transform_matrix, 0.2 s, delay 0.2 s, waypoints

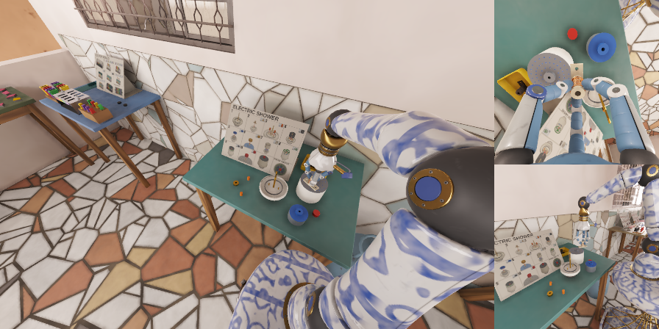R 460 59 1014, 0 -1 -100, -37 93 -1, 15, tips 0 -14 146, 15 9 146, -13 8 146. Base. Camera 14 177 1528, 63 22 -75, 33 -94 0
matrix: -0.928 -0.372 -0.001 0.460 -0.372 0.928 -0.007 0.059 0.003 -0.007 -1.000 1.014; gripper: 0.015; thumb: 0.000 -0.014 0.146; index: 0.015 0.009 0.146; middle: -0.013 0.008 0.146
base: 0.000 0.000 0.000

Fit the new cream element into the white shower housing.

matrix: -0.787 -0.617 -0.004 0.465 -0.617 0.787 0.003 0.149 0.002 0.005 -1.000 1.045; gripper: 0.000; thumb: 0.000 -0.004 0.141; index: 0.000 0.000 0.137; middle: 0.000 0.000 0.138
